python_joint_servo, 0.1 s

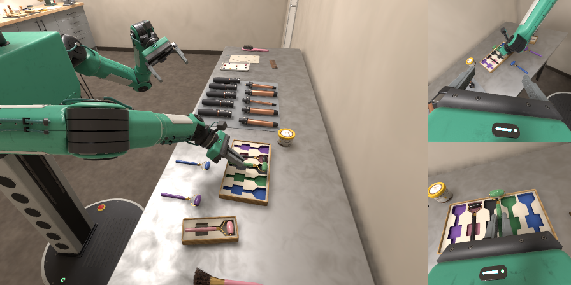R joints 96 8 -124 86 -141 65 113, 747 -18 67, 79 -12 -60, -15 -99 0, 11. L joints 28 46 1 140 -107 83 -18, 487 228 303, 63 -59 -51, -78 -48 -40, 110. Torso joints 648. Camera 709 -615 630, -7 78 -63, 100 7 -2
right.servo_j([1.680, 0.137, -2.170, 1.494, -2.459, 1.138, 1.980])
right.gripper.move(0.011)
left.servo_j([0.489, 0.800, 0.023, 2.443, -1.869, 1.454, -0.306])
left.gripper.move(0.110)
torso.move(0.648)

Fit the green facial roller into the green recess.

right.servo_j([1.678, 0.190, -2.182, 1.536, -2.495, 1.131, 1.991])
right.gripper.move(0.000)
left.servo_j([0.487, 0.800, 0.025, 2.442, -1.868, 1.454, -0.307])
